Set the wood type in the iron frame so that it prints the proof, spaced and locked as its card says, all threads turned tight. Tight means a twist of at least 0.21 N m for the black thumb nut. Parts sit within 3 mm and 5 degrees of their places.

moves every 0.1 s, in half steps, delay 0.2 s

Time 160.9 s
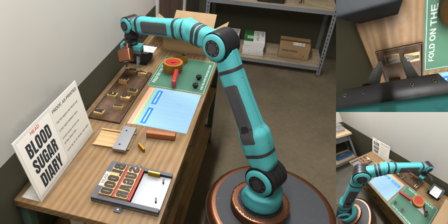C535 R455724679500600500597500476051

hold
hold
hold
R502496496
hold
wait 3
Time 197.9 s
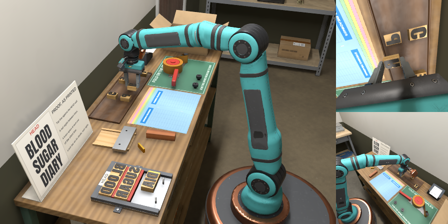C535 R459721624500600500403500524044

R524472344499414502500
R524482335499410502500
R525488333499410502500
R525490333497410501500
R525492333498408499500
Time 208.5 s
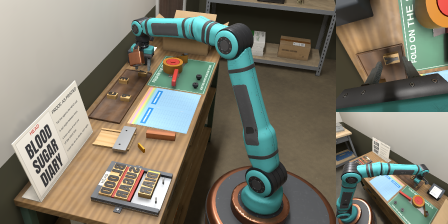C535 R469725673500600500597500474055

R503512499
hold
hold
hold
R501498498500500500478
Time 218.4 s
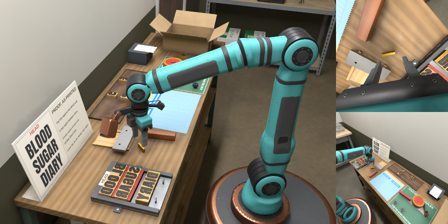C535 R475722523500600499555499417057

R502506501502500501500
R503502499
hold
hold
hold
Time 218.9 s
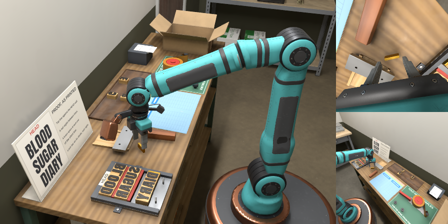C535 R475727524500600500554500416057

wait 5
R501506498
R501514498500498500500
R501520498
R501518498
R500514500
R500510500
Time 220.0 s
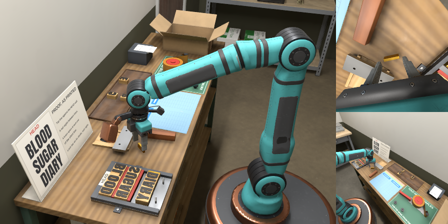C535 R475729524500600500555500416057

hold
R503502499500500500476
hold
hold
R502498501
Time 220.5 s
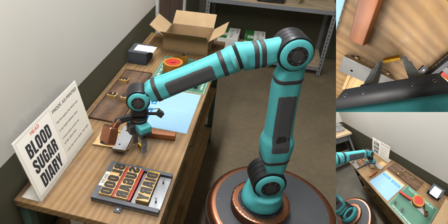C535 R474731524500600500555500416054

R502496501
R502488501
R502480501
R502468501
R501456498
R502434487500496500500
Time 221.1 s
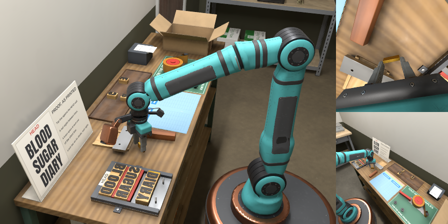C535 R475730524500600500555500416044

R503418468500492500500
R507424425500480500500
R510442384500468500500
R511468351500458500500
R512484337498454499500
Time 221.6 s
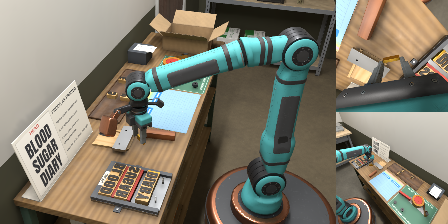C535 R475717519500600500559500419044

R512494333498454499500
R512498333498454499500
R514500332498454499500
R513502334498454499500
R514510341498456499500
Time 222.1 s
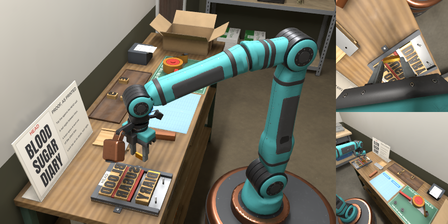C535 R477713486500600501581501442044

R511516355498460499500
R509530390496470498500
R506538427496480498500
R505534464497490501500
R503522486
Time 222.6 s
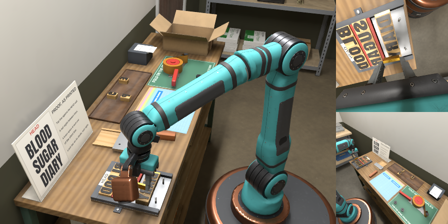C535 R480716454500600501595500469044

hold
R501502503
R501500503
hold
hold
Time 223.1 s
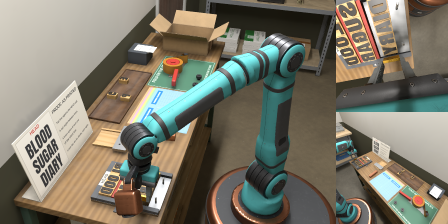C535 R480721449500600500596500473044

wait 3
R501496503
hold
hold
R501502503
R501508503
R501516503
R501520503
R503518504
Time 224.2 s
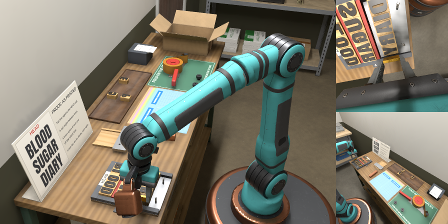C535 R480722450500600500596500473044

R502510505
R502504505
hold
R503506504
R503510504
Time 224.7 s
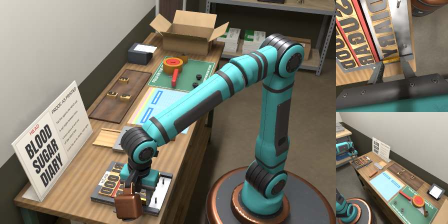C535 R480725450500600500596500473044

R503514504
R503514504
R503510504
R501508503
R501502503
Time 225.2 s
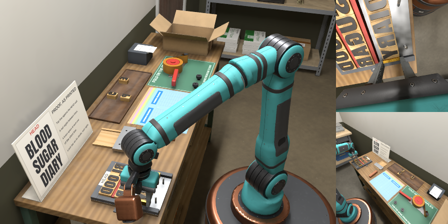C535 R480728450500600500596500473044

hold
hold
R501500503500500500510
R501500503500500500504
hold
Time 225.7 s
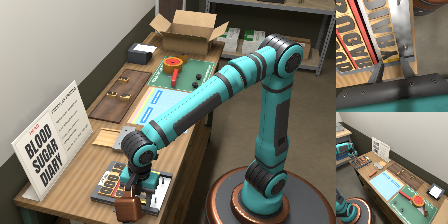C535 R480729450500600500596500473044

R502496501
R504492502
R504488502
R504480502
R502468501
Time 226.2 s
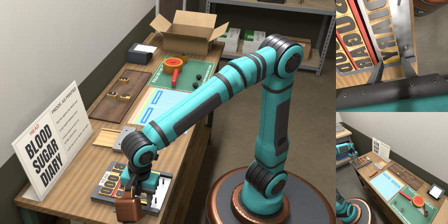C535 R480729450500600500596500473048

R504466505500488500531
R511472510500466500500
R519482516500438500500
R526488524500410500500
R532492530500392500500
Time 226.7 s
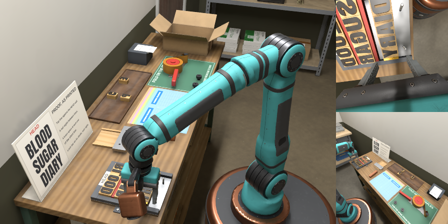C535 R481724451500600500599500484079

R534494531501382498500
R534496531501380498500
R535498529501380498500
R533498528500388500500
R530500524500402500500
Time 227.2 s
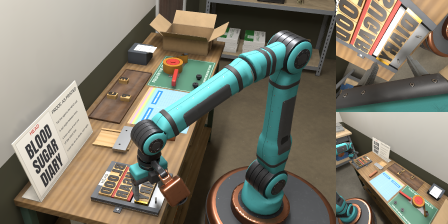C535 R487723457500600500580500560079

R523504521501424498500
R515506514501446498500
R509510509501468498500
R506512505
R504518502
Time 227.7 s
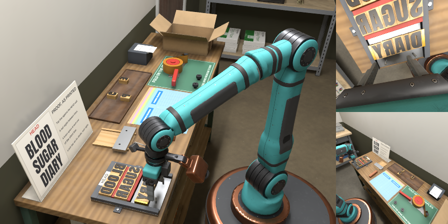C535 R492724461500600500530500595079

R502524501
R502528501
R502524501
R498518504
R488508505
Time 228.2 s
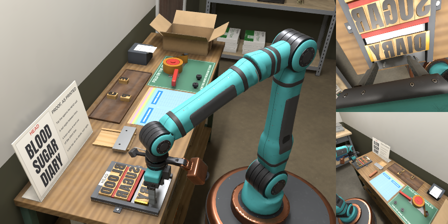C535 R493729461500600500526500596079

R480502508
R476498508
R480498508
R486496506
R491496504
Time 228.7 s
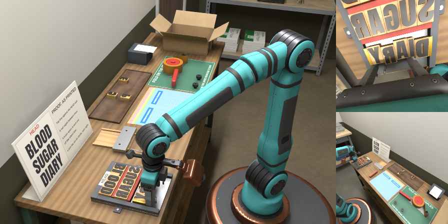C535 R489731462500600500526500596079

hold
R499498502
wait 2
R504498502
R507496499
R510490498
R512482499
